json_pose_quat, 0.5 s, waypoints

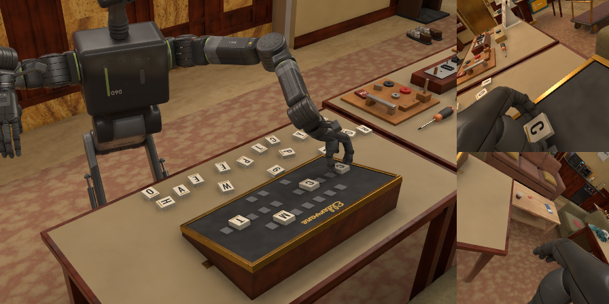R 367 -359 216, -1 0 -100, 99 -15 -1, 96, tips 15 -12 123, 21 106 124, 4 106 125, -13 107 122, -28 104 102. L 620 508 81, 25 9 -97, 28 -96 -1, 35, tips 15 -19 124, 24 -69 126, 7 -69 126, -10 -43 56, -22 -42 51. Base. Camera 1721 -274 996, -78 30 -55, 36 93 0
{"right": {"position": [0.367, -0.359, 0.216], "rotation": [0.001, -0.757, -0.654, 0.003], "gripper": 0.096, "thumb": [0.015, -0.012, 0.123], "index": [0.021, 0.106, 0.124], "middle": [0.004, 0.106, 0.125], "ring": [-0.013, 0.107, 0.122], "little": [-0.028, 0.104, 0.102]}, "left": {"position": [0.620, 0.508, 0.081], "rotation": [0.025, -0.982, -0.139, -0.128], "gripper": 0.035, "thumb": [0.015, -0.019, 0.124], "index": [0.024, -0.069, 0.126], "middle": [0.007, -0.069, 0.126], "ring": [-0.010, -0.043, 0.056], "little": [-0.022, -0.042, 0.051]}, "base": [0.000, 0.000, 0.000]}

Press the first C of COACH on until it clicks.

{"right": {"position": [0.368, -0.359, 0.216], "rotation": [0.002, -0.757, -0.654, 0.003]}, "left": {"position": [0.621, 0.487, 0.101], "rotation": [-0.011, -0.981, -0.141, -0.135], "gripper": 0.068, "thumb": [0.015, -0.004, 0.124], "index": [0.023, -0.088, 0.126], "middle": [0.007, -0.087, 0.125], "ring": [-0.010, -0.041, 0.062], "little": [-0.022, -0.039, 0.057]}}
